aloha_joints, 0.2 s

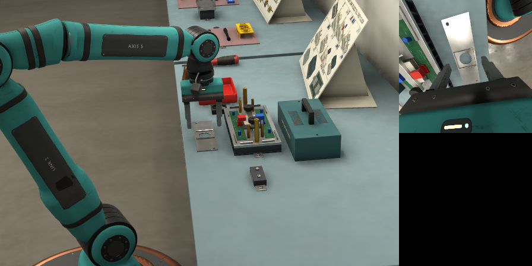R joints -4 -27 129 0 77 -65, 380 21 42, 0 0 -100, -93 36 0, 71. Base. Camera -269 -1447 782, 36 83 -43, 91 -42 -5
[-0.067, -0.466, 2.258, -0.002, 1.347, -1.140, 0.65, 0.000, 0.000, 0.000]

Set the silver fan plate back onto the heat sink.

[-0.067, -0.465, 2.271, -0.001, 1.332, -1.139, 0.65, 0.000, 0.000, 0.000]
